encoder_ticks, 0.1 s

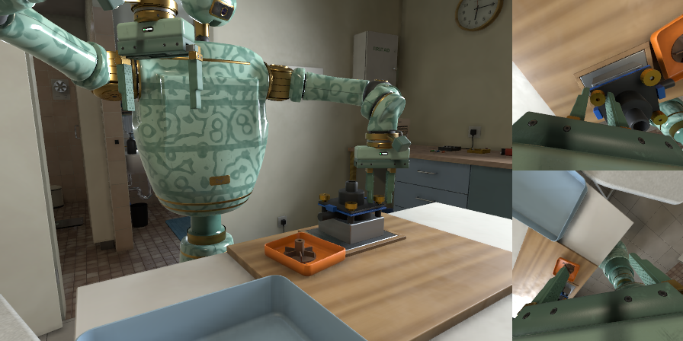R joints 116 45 -92 112 -112 119 -113, 413 -190 337, 0 0 -100, -64 -77 0, 110. L joints 80 58 -88 108 109 -99 46, 439 288 119, 1 0 -100, -57 -82 -1, 30. Torso joints 380. Base. Camera 946 -285 309, -88 44 -17, 45 89 -2
3368,2562,1001,3321,774,3400,762,110,2960,2708,1045,3280,3286,926,2576,30,380,0,0,2048

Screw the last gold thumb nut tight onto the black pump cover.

3370,2562,1001,3320,774,3402,762,110,3000,2710,998,3280,3294,953,2877,30,379,0,0,2048
